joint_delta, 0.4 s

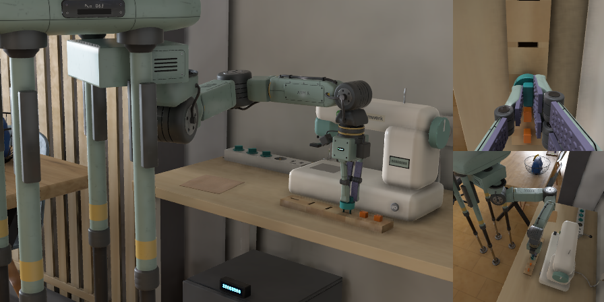R joints -40 93 85 115 -94 -93 -3, 649 -135 67, 0 0 -100, 95 30 0, 11. Torso joints 601. Base. Camera -487 -1468 589, 49 84 -24, 86 -51 1

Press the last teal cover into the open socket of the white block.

R400540441579432479298489
